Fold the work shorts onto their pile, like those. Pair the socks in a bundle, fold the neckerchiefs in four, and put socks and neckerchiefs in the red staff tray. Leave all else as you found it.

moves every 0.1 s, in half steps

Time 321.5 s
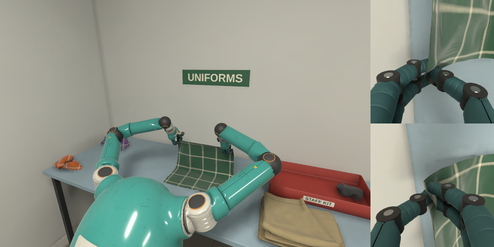C518 R561638529530576557465565432000t500495646i512502646m488504647e580606430 L485638567529576558466565432000t500503645i512496646m488495648e395609528

R516528530 L514528529
R513522522 L510520523
R509514514 L507512516
R504506506e497494501 L503506508
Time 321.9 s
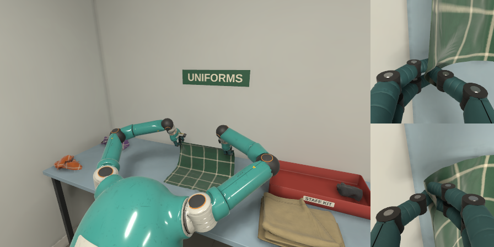C518 R563642533530576557465565432000t500495646i512502646m488504647e579608433 L487642571529577558465564432000t500503645i512496646m488495648e398611529

Re499494497
hold
hold
hold
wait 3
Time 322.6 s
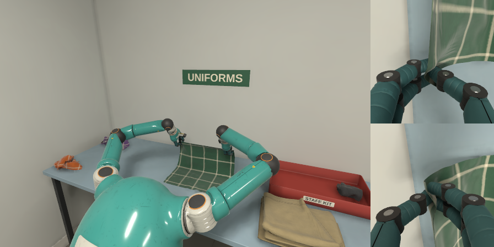C518 R563642533530576557465565432000t500495646i512502646m488504647e579608433 L487642571529576558466565432000t500503645i512496646m488495648e398611529

R498504493 L497502492
R495506485497500501500 L494506483497500501500
R491510475497498501500 L491512473
R488514470497498501500 L490516466497500501500
